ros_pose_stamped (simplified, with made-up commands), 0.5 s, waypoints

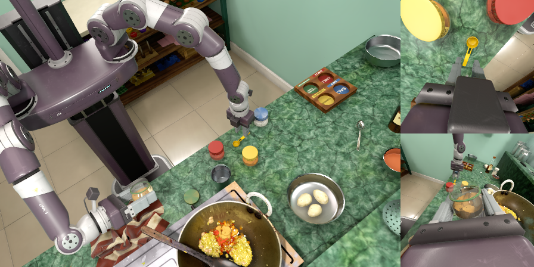R 536 5 286, -11 96 -27, 88 22 42, 63. L 407 438 58, 1 1 -100, -95 -31 -1, 28. Base. Camera 1006 29 1050, -56 22 -80, 55 82 -16
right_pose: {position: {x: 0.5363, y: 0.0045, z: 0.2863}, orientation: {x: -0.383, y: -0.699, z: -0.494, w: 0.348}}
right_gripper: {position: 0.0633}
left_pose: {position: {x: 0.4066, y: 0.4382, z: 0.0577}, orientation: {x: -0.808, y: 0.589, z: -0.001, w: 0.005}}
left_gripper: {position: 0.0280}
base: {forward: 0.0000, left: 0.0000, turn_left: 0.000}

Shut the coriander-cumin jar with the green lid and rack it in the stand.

right_pose: {position: {x: 0.5362, y: 0.0038, z: 0.2865}, orientation: {x: -0.384, y: -0.698, z: -0.494, w: 0.348}}
right_gripper: {position: 0.0550}
left_pose: {position: {x: 0.4115, y: 0.3375, z: 0.0967}, orientation: {x: -0.952, y: 0.305, z: -0.001, w: -0.002}}
base: {forward: 0.0000, left: 0.0002, turn_left: 0.000}
